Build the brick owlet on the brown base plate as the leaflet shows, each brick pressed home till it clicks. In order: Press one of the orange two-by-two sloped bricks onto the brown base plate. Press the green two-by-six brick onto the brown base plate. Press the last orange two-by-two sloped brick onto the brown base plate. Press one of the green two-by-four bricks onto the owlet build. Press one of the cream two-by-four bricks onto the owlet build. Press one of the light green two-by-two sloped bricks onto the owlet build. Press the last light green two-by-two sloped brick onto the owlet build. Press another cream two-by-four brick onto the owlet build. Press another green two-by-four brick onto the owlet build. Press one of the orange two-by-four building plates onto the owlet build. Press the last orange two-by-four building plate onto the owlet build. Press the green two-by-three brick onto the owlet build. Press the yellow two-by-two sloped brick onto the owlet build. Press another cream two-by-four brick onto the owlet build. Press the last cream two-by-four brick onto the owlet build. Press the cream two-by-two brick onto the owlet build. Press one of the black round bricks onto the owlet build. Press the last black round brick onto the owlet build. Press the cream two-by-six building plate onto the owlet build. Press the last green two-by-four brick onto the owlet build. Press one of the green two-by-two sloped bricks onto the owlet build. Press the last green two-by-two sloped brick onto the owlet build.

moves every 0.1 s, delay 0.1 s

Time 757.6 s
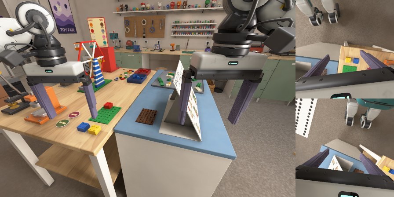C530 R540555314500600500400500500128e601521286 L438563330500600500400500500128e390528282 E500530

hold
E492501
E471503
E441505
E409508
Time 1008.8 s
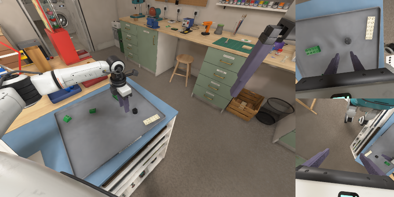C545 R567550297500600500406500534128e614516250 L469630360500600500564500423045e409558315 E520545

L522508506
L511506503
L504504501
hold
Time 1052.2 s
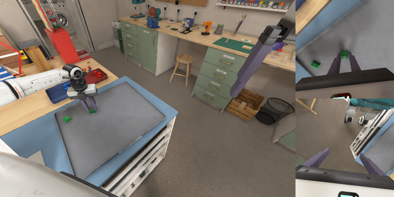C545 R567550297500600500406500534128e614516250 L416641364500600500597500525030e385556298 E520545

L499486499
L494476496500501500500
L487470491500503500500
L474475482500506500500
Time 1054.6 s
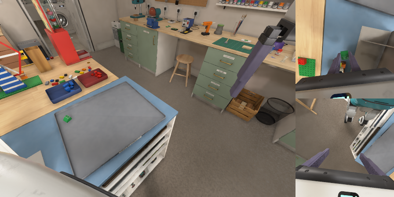C545 R567550297500600500406500534128e614516250 L329610292500600500588500453030e368516233 E520545

L461497463500510501500e499512490
L461498463499511501500
L461498463499511501500
L463499466499510501500
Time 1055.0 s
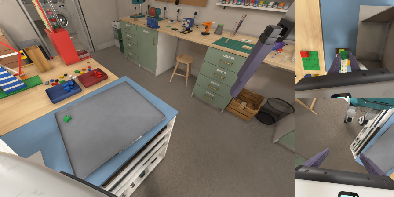C545 R567550297500600500406500534128e614516250 L312608276501600500580500439030e367521229 E520545

L467501470500508501500
L475504477500506501500
L483506484499505501500
L491506492
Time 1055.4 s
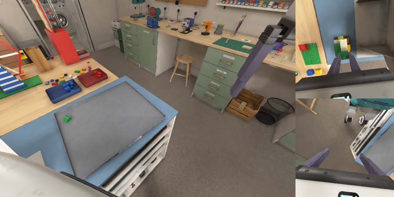C545 R567550297500600500406500534128e614516250 L298608262501600501572500430030e366528232 E520545

hold
L500501500
hold
hold
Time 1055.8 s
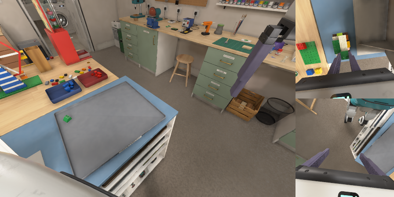C545 R567550297500600500406500534128e614516250 L296610260500600500570500428030e365530234 E520545

hold
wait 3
L500503500
L500505500
L500505500
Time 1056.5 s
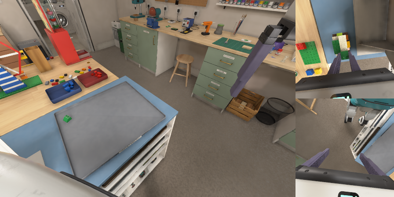C545 R567550297500600500406500534128e614516250 L296611260500600500570500428030e365530234 E520545

L500504500
L500504500
L500505500
L500507500
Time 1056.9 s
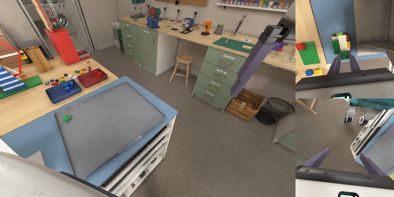C545 R567550297500600500406500534128e614516250 L295612260499600500570500428030e365531234 E520545

L500509500
L500507500500500499500
hold
hold
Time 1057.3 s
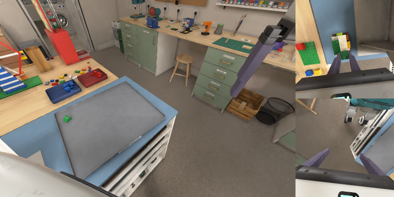C545 R567550297500600500406500534128e614516250 L295613260500600501570501428030e364532234 E520545

L500503500
L500501500500500500515
L500500500500500500512
hold
hold
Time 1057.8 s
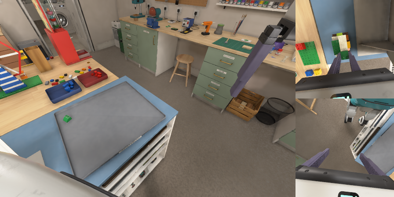C545 R567550297500600500406500534128e614516250 L296613260500600501570501428030e365531234 E520545

hold
hold
L500499500
L500494500
L502487501
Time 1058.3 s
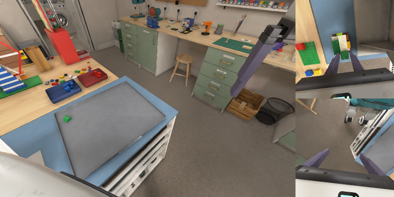C545 R567549297500600500406500534128e614516250 L296613260500600500570500428042e365531234 E520545

L509480508499499500500
L517478517500498500500
L527486527500497500500
L535497535500496499503e505486492
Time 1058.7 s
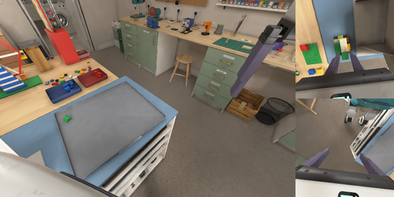C545 R567550297500600500406500534128e614516250 L300605264500600500571500429042e366524231 E520545

L539503539500496499500
L539503539501496500500
L539504538501496500500
L539505538500496499500
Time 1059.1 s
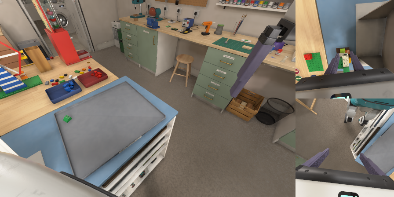C545 R567550297500600500406500534128e614516250 L316605280499600500575500434045e368518230 E520545

L538508538500497499500
L538512538501497499500e497501515
L538514537501496499500e496504518
L537515537500496499500e496505522
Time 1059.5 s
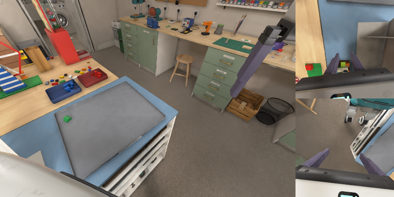C545 R567550297500600500406500534128e614516250 L333609297500600500578500438045e368516235 E520545

L537516537500496500500e496507524
L537517538501496500500e496510526
L537516537501496500500e497511528
L536516536500496500500e498514530
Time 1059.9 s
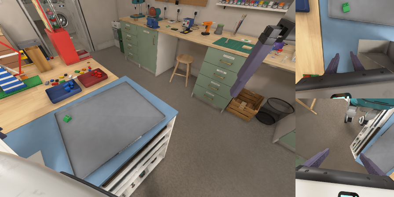C545 R567550297500600500406500534128e614516250 L349616313500600500582500443045e366519246 E520545

L537516537500497499500e499518531
L537516537501497499500e500522531
L537516536501496500500e502523531
L536515537501496500500
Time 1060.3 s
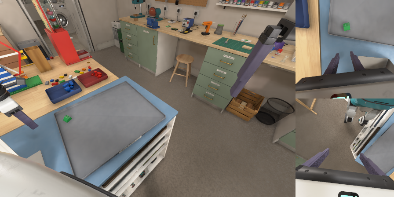C545 R567550297500600500406500534128e614516250 L366623329500600499585499448045e365527260 E520545

L534516534500497500500
L531515531500497500500
L524514523
L516512516501499500500
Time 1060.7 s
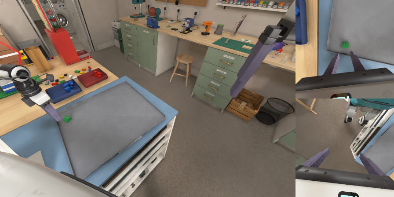C545 R567550297500600500406500534128e614516250 L379629343500600499588499452045e369538275 E520545

L507508508501499500500
L502504502
L500502500
hold
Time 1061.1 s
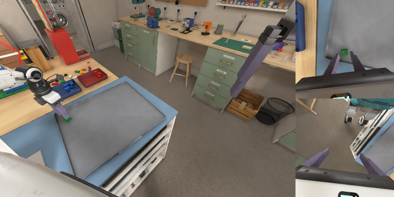C545 R567550297500600500406500534128e614516250 L385633349500600500589500454045e370541279 E520545

L500500500
hold
hold
L499505500
L499511499500501500500
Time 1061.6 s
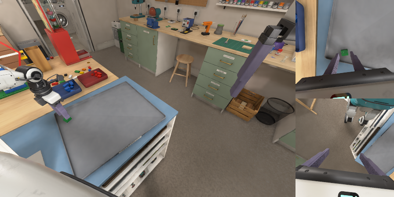C545 R567550297500600500406500534128e614516250 L385634349500600500589500454045e370541279 E520545

L500514499
L500514500
L500510500
L500506500
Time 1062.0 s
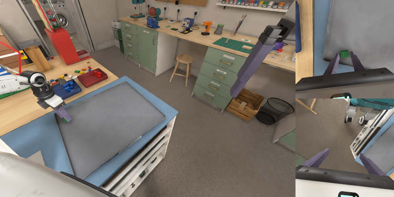C545 R567550297500600500406500534128e614516250 L385640349500600500588500453045e371543280 E520545

hold
hold
L500500500500500500460
L500500500500500500460
L500500500500500500460
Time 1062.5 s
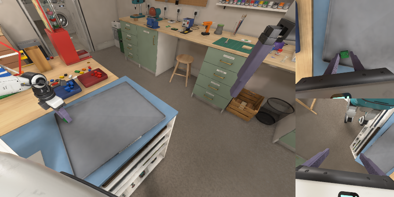C545 R567550297500600500406500534128e614516250 L385641349500600500588500453045e371543281 E520545

hold
L500500500500500500469
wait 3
L500494500
L499486499
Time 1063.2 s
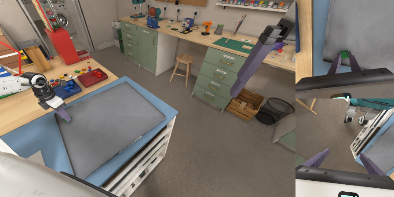C545 R567550297500600500406500534128e614516250 L385641349500600500588500453030e371543281 E520545

L495475495
L490468490500501500500
L479470479499503500500
L469477469499504500500
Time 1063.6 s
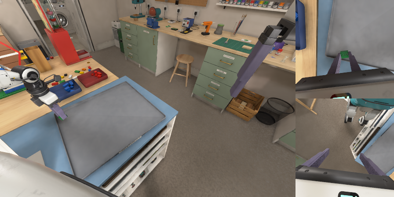C545 R567550297500600500406500534128e614516250 L383631347500600501588500452030e369539276 E520545

L464482465500504500500
L464484463500504500500
L464485463499504499500e497479466
L463485464499504499500e499483468
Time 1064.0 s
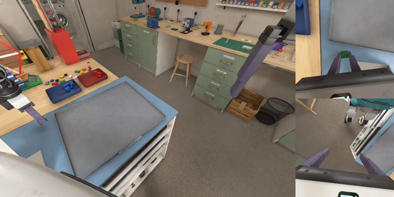C545 R567550297500600500406500534128e614516250 L368622332500600501585501447030e366526262 E520545

L463485464499504500500e501483469
L463484464499504501500e502485470
L464484464500504500500e503488470
L464485463500504500500e503492473
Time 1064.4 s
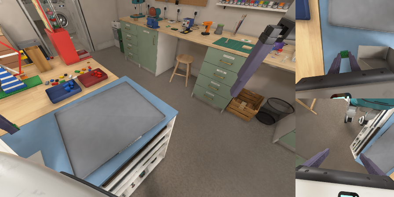C545 R567550297500600500406500534128e614516250 L351615316500600500581500442030e366519247 E520545

L463485463499504500500
L463485464499504500500
L463486464500504500500
L463487463500504501500
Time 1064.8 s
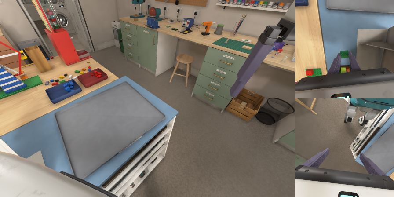C545 R567550297500600500406500534128e614516250 L335608299501600500577500437030e368516236 E520545

L463490462499504501500
L463493463499504500500
L464496465500504500500e498511493
L467499469500504501500
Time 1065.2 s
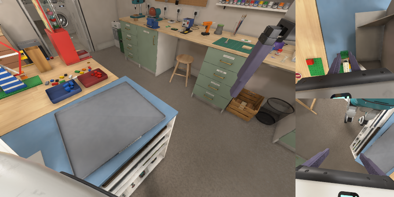C545 R567550297500600500406500534128e614516250 L319604283501600500573500432030e368517230 E520545

L475503476499503501500
L484506484499502501500
L492506492
L497504497
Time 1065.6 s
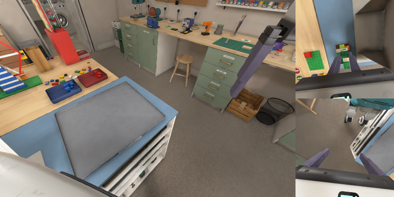C545 R567550297500600500406500534128e614516250 L308604272500600500570500429030e367521229 E520545

hold
hold
hold
hold
hold
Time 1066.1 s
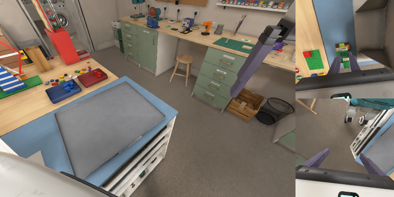C545 R567550297500600500406500534128e614516250 L307605271500600500570500429030e367521229 E520545

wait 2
L500503500
L499507499
L499511500
L500512500
L500510500
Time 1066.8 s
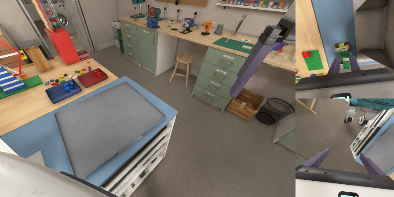C545 R567550297500600500406500534128e614516250 L307608271500600500570500429030e367523230 E520545

L500507500
L500504500
L500504500
L500504500
